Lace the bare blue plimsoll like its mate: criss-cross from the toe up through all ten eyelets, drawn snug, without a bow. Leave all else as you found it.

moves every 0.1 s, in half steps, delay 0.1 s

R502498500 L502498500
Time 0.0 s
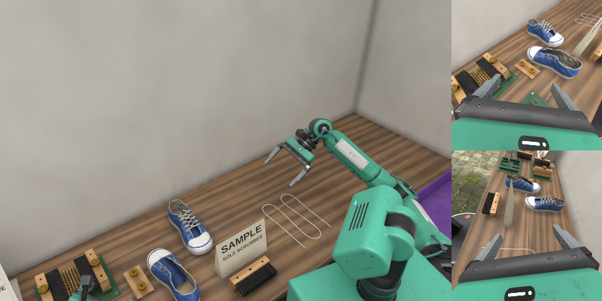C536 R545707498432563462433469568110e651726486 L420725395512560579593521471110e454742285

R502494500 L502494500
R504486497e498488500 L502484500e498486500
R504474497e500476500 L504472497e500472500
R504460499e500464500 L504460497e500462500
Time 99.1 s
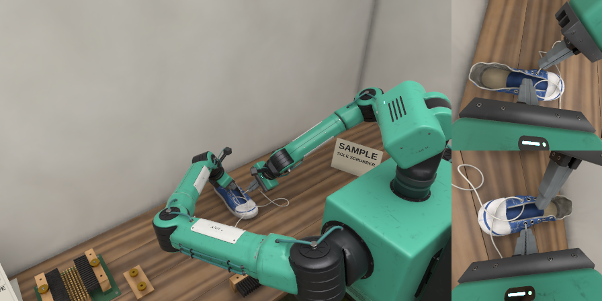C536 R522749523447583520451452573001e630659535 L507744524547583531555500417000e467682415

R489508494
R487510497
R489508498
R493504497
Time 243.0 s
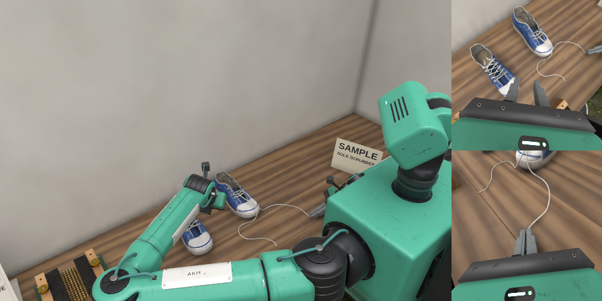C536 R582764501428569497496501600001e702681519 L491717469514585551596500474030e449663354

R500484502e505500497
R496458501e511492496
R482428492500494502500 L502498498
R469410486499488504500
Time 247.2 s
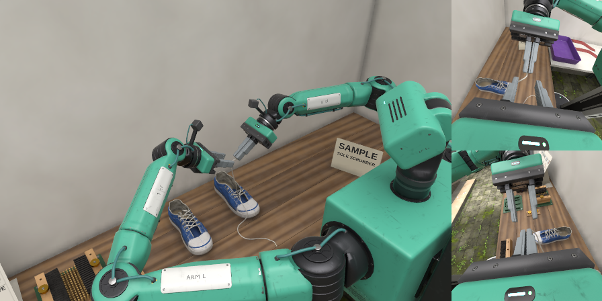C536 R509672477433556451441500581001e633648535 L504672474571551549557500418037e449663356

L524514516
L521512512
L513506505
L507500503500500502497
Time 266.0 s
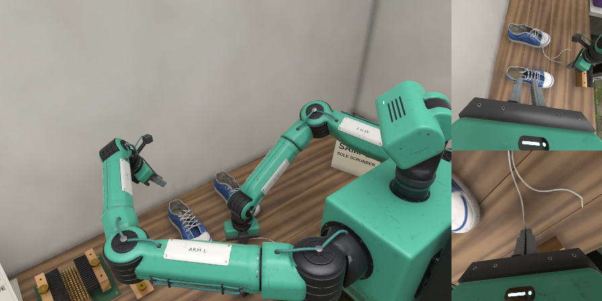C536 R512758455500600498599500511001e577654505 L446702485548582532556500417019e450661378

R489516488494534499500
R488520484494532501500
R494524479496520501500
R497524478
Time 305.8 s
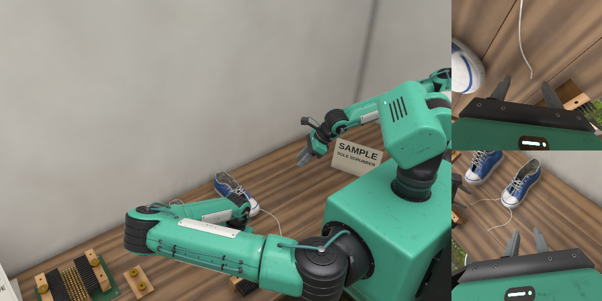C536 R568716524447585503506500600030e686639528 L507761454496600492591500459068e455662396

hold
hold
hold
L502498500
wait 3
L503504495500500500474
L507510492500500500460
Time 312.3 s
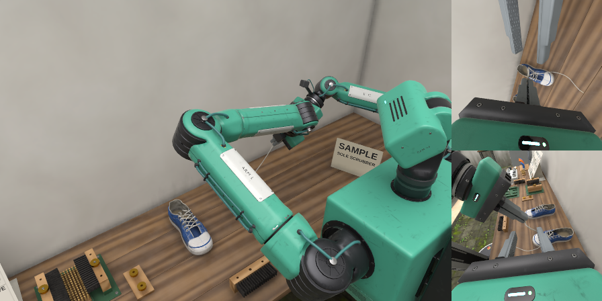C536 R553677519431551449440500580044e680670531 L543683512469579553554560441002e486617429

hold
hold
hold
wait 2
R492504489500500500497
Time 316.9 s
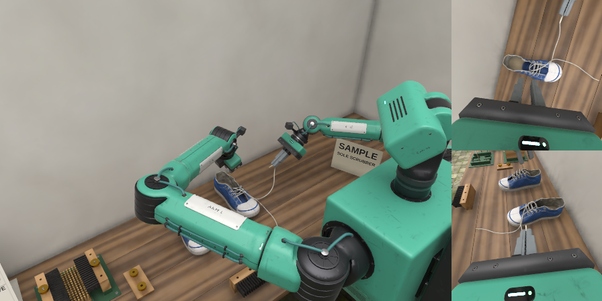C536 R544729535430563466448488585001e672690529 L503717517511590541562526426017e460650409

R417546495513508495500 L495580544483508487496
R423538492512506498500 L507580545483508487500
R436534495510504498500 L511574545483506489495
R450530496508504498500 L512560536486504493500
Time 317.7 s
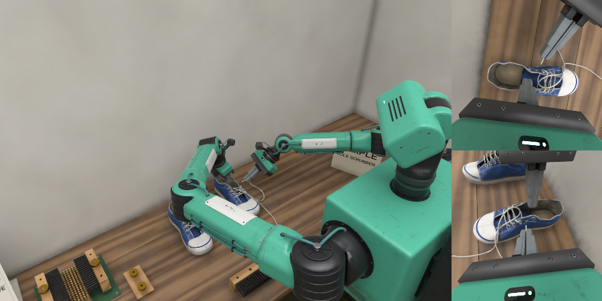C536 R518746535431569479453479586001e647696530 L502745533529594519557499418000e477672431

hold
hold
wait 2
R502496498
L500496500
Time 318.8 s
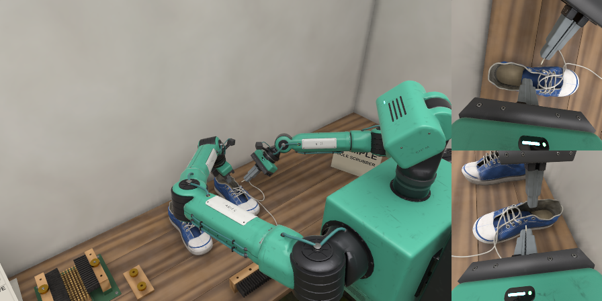C536 R518746536431569479453479586001e647696530 L502745533528594520557500418000e477672431

R484504491503502495500
R484504491
R490504492
R495502495
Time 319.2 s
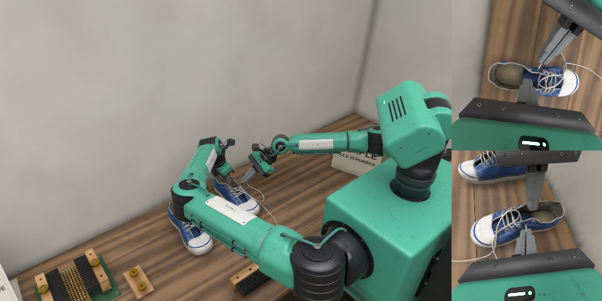C536 R515747534432571481454479586001e644695530 L502745533528594520557500418000e477672431

R495500495
R492500493497500505500
R491504494496498509500
R489506494493498514500
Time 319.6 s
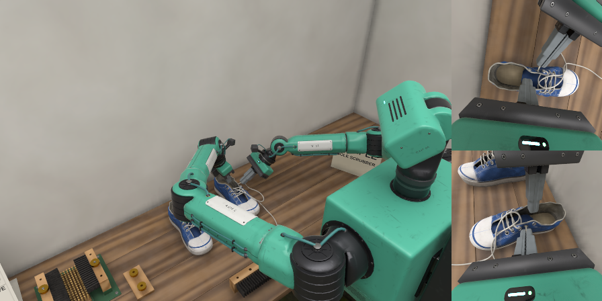C536 R514748534430569480454479586001e643696529 L502745533528594520557500418000e477672431

R488504492491496516500
R492502491492496512500
R493500495496498509500
R495502495
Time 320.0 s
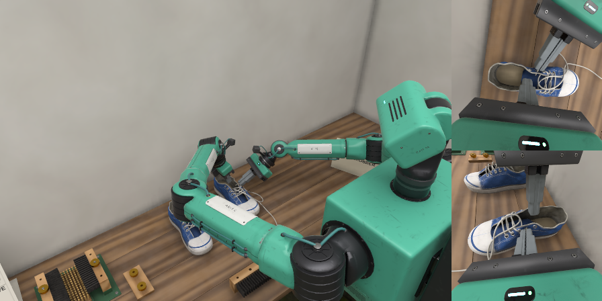C536 R512749533425560474454479586001e643702526 L502745533528594520557500418000e477672431

hold
hold
hold
hold
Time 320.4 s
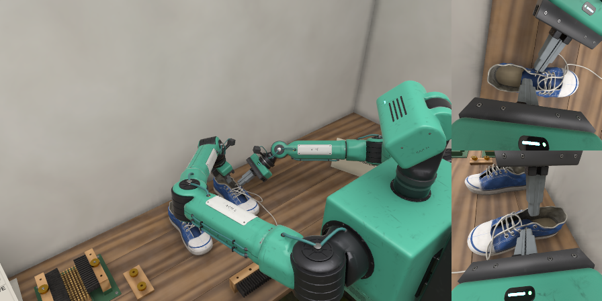C536 R511749533424559474454479586001e643703526 L502745533528594520557500418000e477672431

hold
R499500496
hold
hold
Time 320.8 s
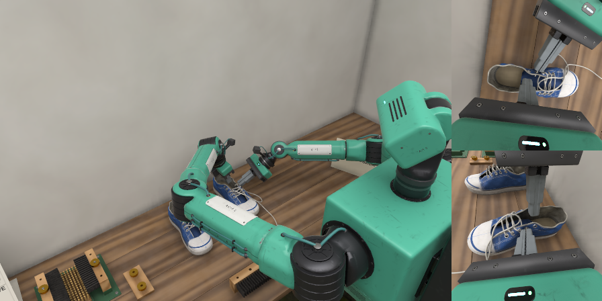C536 R511749533424559474454479586001e643704526 L502745533528594520557500418000e477672431

hold
hold
L498506502494498509500
L495514507488498519500
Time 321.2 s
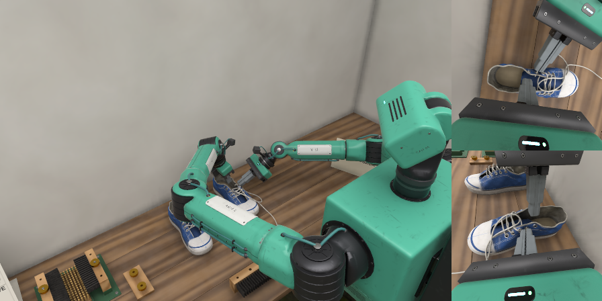C536 R511749533424559474454479586001e643703526 L502745533527594519557500418000e477672431

L501522506482498522500
L504528499483498524500
L510524488489498517500
L514512479494500509500
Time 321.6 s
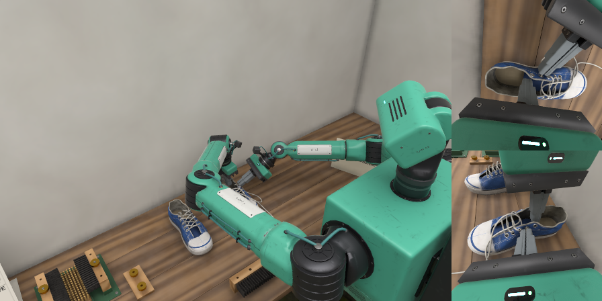C536 R511749533424559474454479586001e643703526 L502751535511599508558500419000e486670440

L516504476
L516498478500500500512e493492495
L509498484
L502498491500500500500
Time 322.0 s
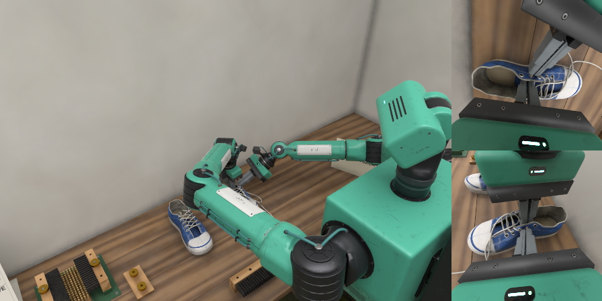C536 R511749532424559474454479586001e643703526 L505752530509599506558500419012e484669439

hold
L502498500502500498500
L509500504510500488500
L514500507516500478500
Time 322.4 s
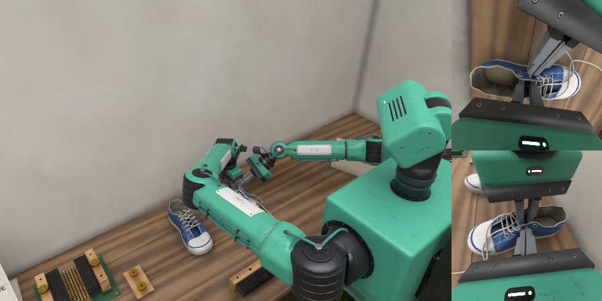C536 R511749533424559474454479586001e643703526 L506752530511599508558500419012e484668438

L509498502513500483500
hold
L504498497
hold
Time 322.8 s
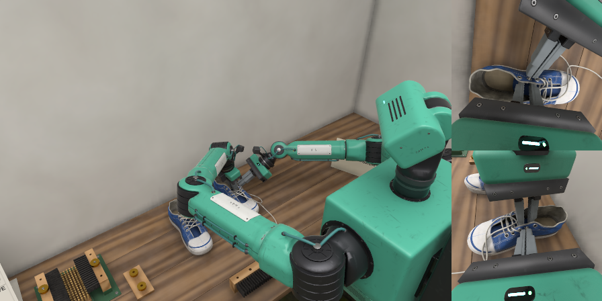C536 R511749533424560474454479586001e643703526 L507752531520597514558500419012e480672435

L504498497500500500488
hold
hold
hold
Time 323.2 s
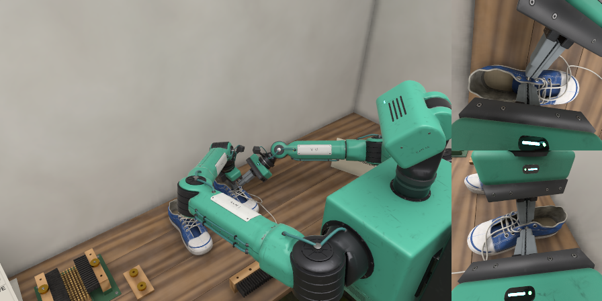C536 R511749533424559474454479586001e643703526 L508753531520597514558500419002e480672435

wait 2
R499498496500500500511
hold
L500498498
hold
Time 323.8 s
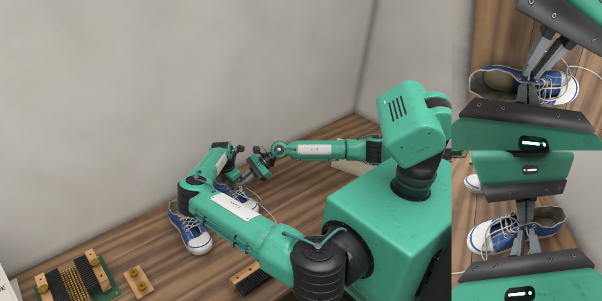C536 R511749533424559474454479586011e643703526 L508752531520597514558500419002e480672435

R508496500500498500500 L497498496497500505500
R521490512498494500500 L492498493491500514500
R537482531493488497500 L490498492486500521500
R551476551486482493500 L490500490483500524500
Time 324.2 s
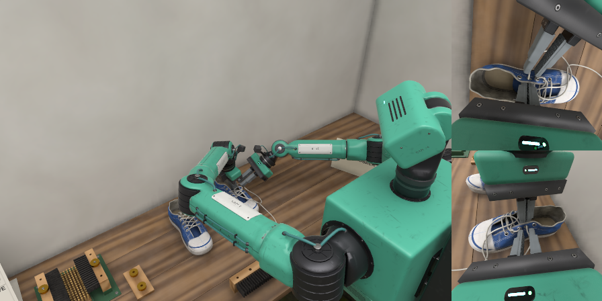C536 R513748534424559472452479585012e644703526 L507752531516598511558500419002e482670436

R537474560483484487497 L490502490483500524500
R505474562487488478500 L489502488483498524500
R480476553495494475500 L487502495487498517500
R471482539499498478500 L484498510
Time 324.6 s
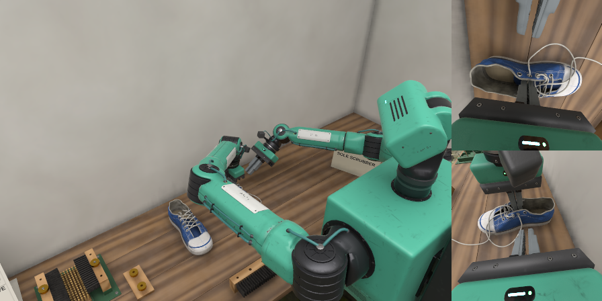C536 R520743547434562458442493581008e639698528 L505752529498600499558500419002e488667442

R478490521501500485500 L483486518503500495500
R489494506503500493500 L486468521510502488500
R500496500502500498503 L487458515512500487500
R501496496502500500503 L493460506508500490500
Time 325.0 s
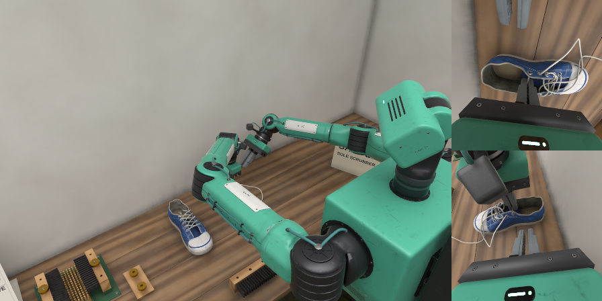C536 R515741553442569457440500580008e627692528 L501750533500600499558500419002e490667444

R501498496502502500496 L496470501
L500486498502500498500
hold
R500498498
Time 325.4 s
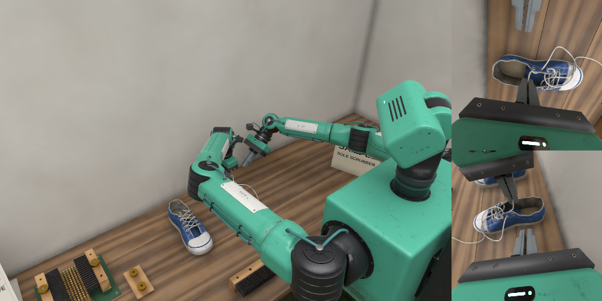C536 R516741553442570458441500581003e627692528 L500744534505600503558500419002e488665442

hold
hold
hold
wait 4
R487494488506500491500 L510490478502494498500
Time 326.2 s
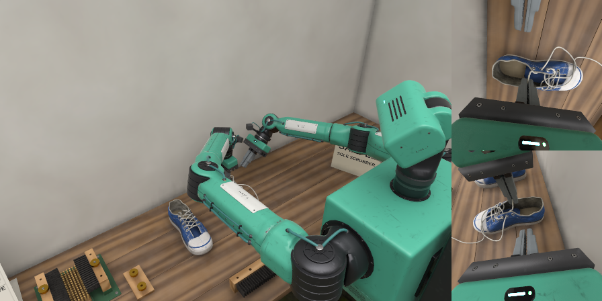C536 R515741553442570458441500581003e627692528 L500744534505600503558500419002e488665442

R471490479514500481500 L522480457505486495500
R461486471519500476500 L531466434509478494500
R459486472521500473500 L540458418509474492500
R459490472523500471500 L541454422508474490500e447460440
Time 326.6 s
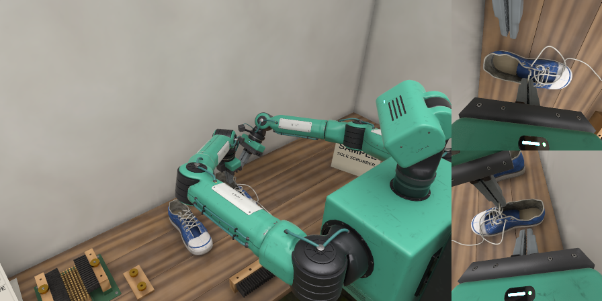C536 R510740550451579464441500581003e621686528 L504740526507599508566501425002e478660434

R462498473523500471500 L538454435506476491500
R464522475519500474500 L527452455504482491500
R466546476516500478500 L519452476505488493500
R473564477513500483500 L514454487504490497500
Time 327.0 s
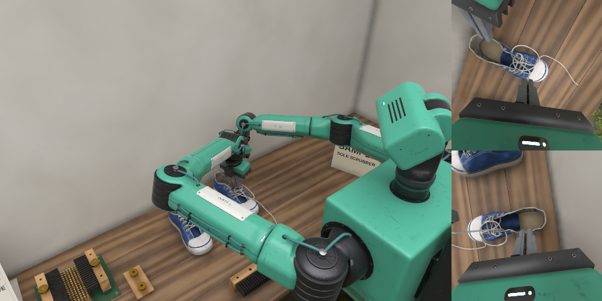C536 R501741544470593478441500581003e605679524 L512730512511598515578500438002e468651422

R479568480511500485500 L512454491504492497500
R489558486509500492500 L512454491504492497500
R496544493504500497500 L512454489504492497500
R504538497 L517442482504488497500
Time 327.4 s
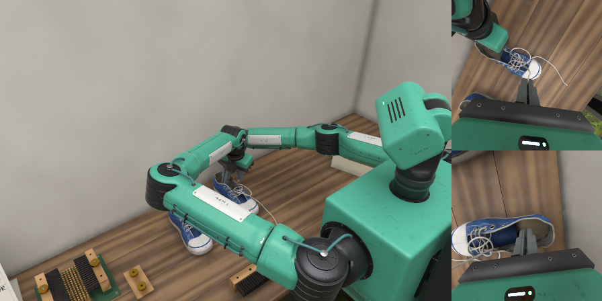C536 R496755540480597485441500580003e592683515 L514721510513597518583500444002e466646418

R504532497 L521432475505484497500
R504516499 L527422462507478496500
L531414453507474496500
L533414450507474496500e494442460
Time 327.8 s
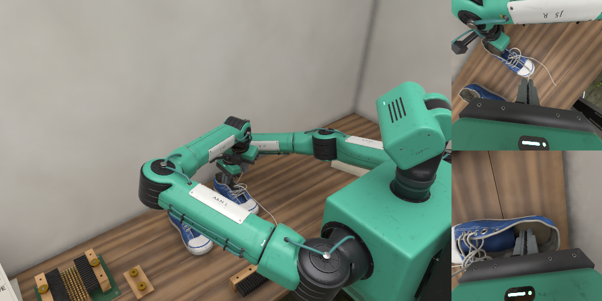C536 R496761540480597485441500580003e590685512 L518706504512596525589500454002e464639411

R504508497 L531420455507474496500
L525432462505478497500
L519454474504486497500
L509474486502492498500
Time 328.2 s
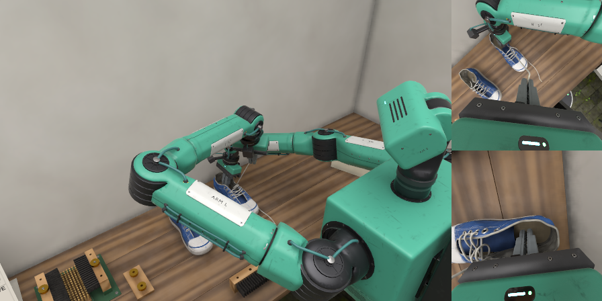C536 R496761541480597485441500581003e589685512 L524689494509594532596500472002e463627403

L505490495
hold
hold
hold
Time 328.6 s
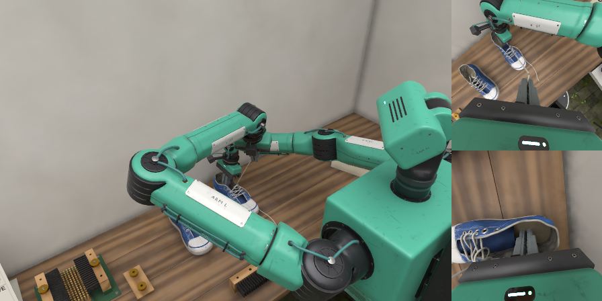C536 R496761541481597485441500581003e590685512 L525686493509594533597499476002e463625402

hold
hold
hold
hold
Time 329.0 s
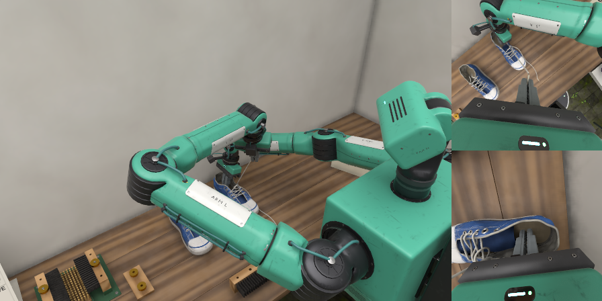C536 R496761541481597485441500581003e590685512 L525686493509594533597499476002e463625402

hold
hold
hold
hold
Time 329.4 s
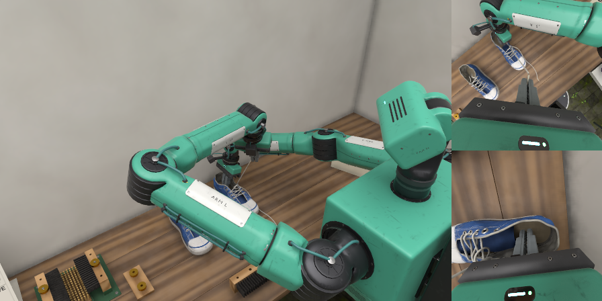C536 R496761541481597485441500581003e590685512 L525686493509594533597499476002e463625402

R504484497 L507516513500498500500
R504456499 L512538530498496500500
R511420506497500505500 L520560545494492501500
R525400511494500509500 L526574554494490501500
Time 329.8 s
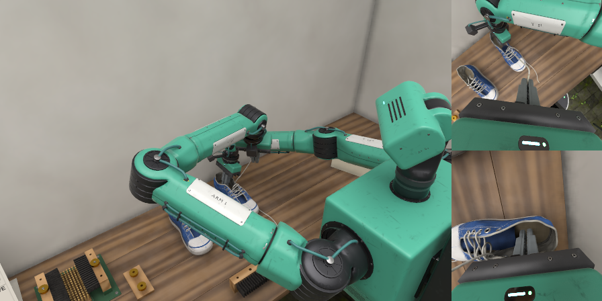C536 R496757540481597485441501581003e591683514 L526690496509594532597499477002e464627406

R541400518490500512500 L531582559495490503500
R552408524491500514504 L529582561495490503500e543538581
R569424528492500512500 L527582562494490501500e547544578
R582438532492500510504 L525582560494490501500e548550572
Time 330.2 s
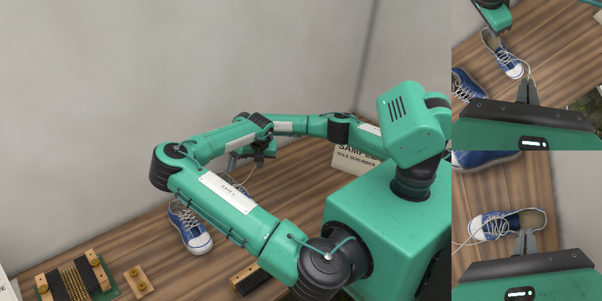C536 R503737545473594480441500581005e607676525 L532708509505596527599499484002e472634422

R587448535491500508500 L524582558494488501500e551554569
R589450535493500508500 L524582558494488501500e555558566
R589450533493500508500 L528580547494484501500e558556562
R591450534493498508505 L534576534494476499500
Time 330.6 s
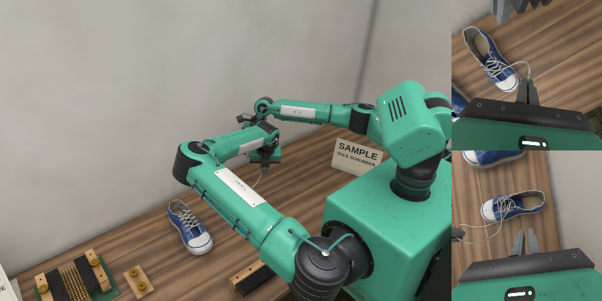C536 R522725552466591476441500581009e628673533 L537726522502597522600499493002e483645437

R591450534493498508500e578484512 L538562515494470499500
R587452533493500508500 L538548496494468499500
R586450531493500508500 L538538484494466499500
R588450531493500508505 L535532481496464499500
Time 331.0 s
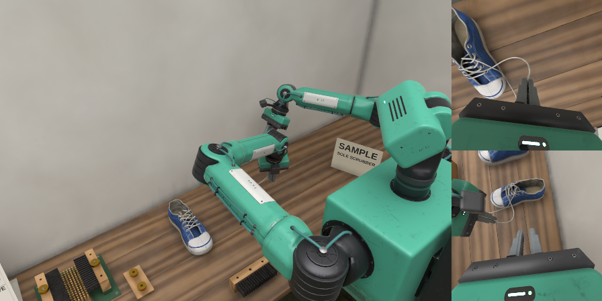C536 R542714560461587471441500581014e648669536 L546741527498599517599499514002e494654446

R589450533493500508500 L533528481496462499500
R584452531493500508500 L529526484495464497500
R566462525495500507500 L524522487495464495500
R546472517497500505500 L520520488495464495500
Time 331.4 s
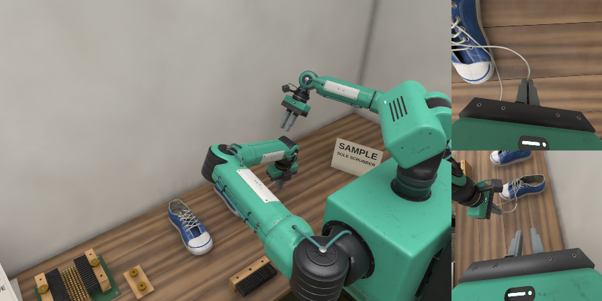C536 R561704568455583467441500581019e663667536 L553748523495599512591499540002e499657450

R522486506 L514516491495464495500
R506494499 L515516493497464495500
L515514495497466495500
L515512495497466496500
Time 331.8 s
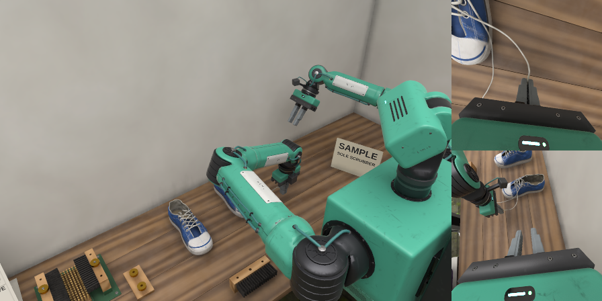C536 R567701571454582466441500581019e668667535 L557752522497600507577498564002e502661452

L515512495497464495500
L515514493495464495500
L513514493495464495500
L513514495497466495500
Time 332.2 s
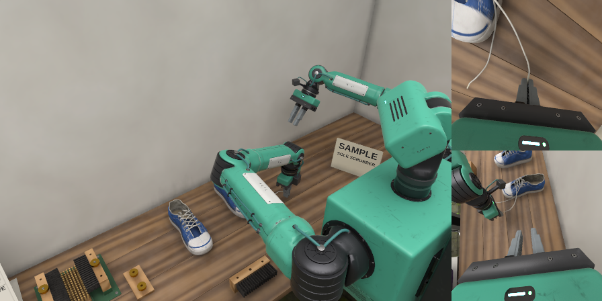C536 R567701571454582466441500581019e668667535 L560755521499600503556498583002e505664453

L515514495497466495500
L515514493497464495500
L519518492497466496500
L523522493497470496500
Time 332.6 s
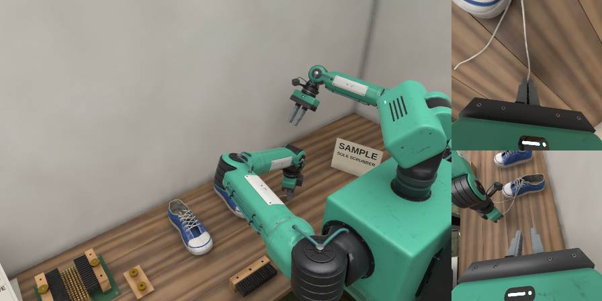C536 R567701571454582466441500581019e668667535 L564759520502600501532499595002e507667453

L525526493497480496500
L521524494
L513514495
L505504497502500500514
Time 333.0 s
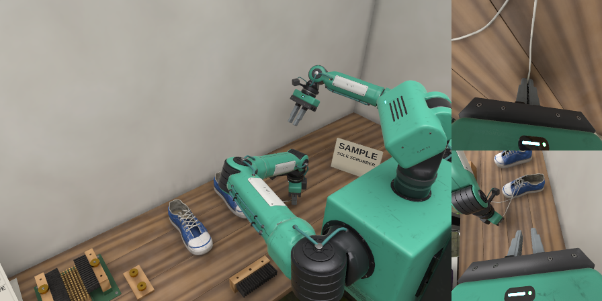C536 R567701571454582466441500581019e668667535 L569765519504600499517500599002e510672454

hold
hold
hold
hold
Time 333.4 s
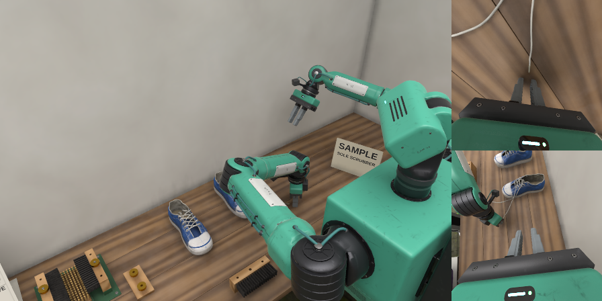C536 R567701570454582466441500581019e668667535 L569765519504600500517499599016e510672454

hold
hold
hold
hold
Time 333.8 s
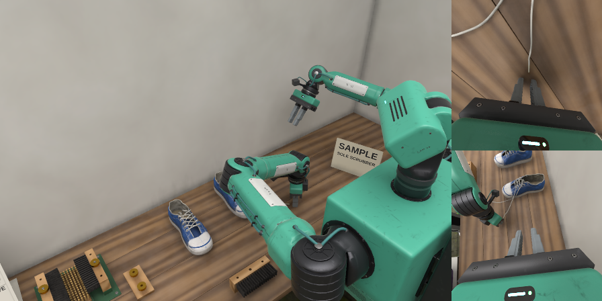C536 R567701571454582466441500581019e668667535 L569765519504600500517500599016e510672454

hold
hold
hold
hold
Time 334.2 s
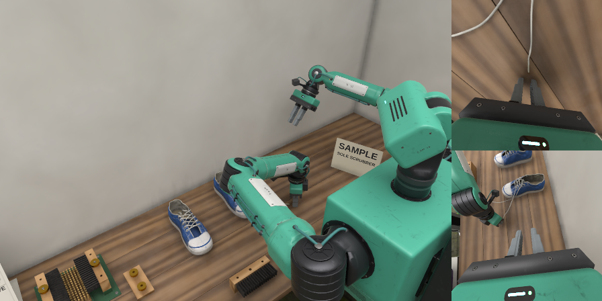C536 R567701571454582466441500581019e668667535 L569765519504600500517500599016e510672454

hold
hold
hold
hold
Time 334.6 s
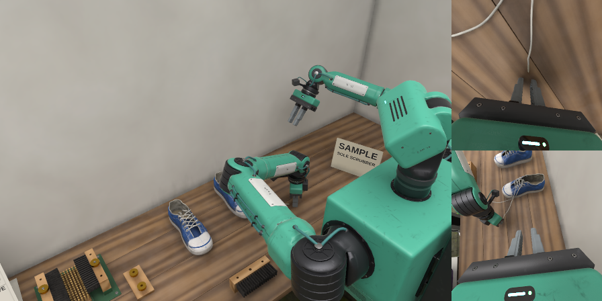C536 R567701571454582466441500581019e668667535 L569765519504600500517500599016e510672454

hold
hold
hold
hold
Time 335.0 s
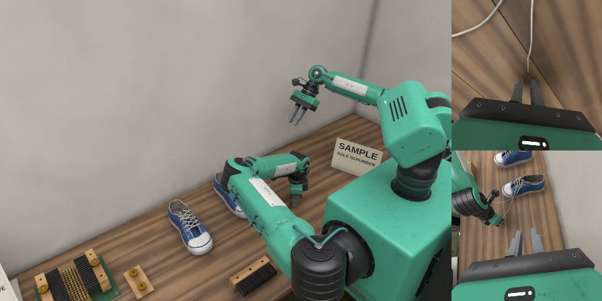C536 R567701571454582466441500581019e668667535 L569765519504600500517500599016e510672454

hold
hold
hold
hold
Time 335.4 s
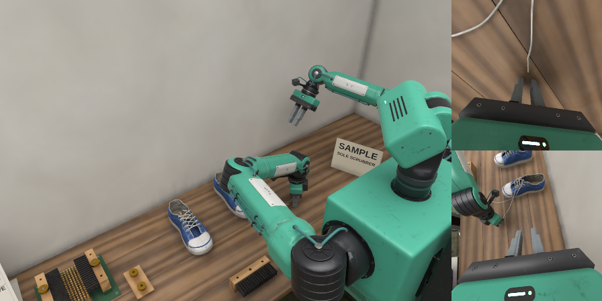C536 R567701571454582466441500581019e668667535 L569765519504600500517500599016e510672454

hold
hold
hold
hold
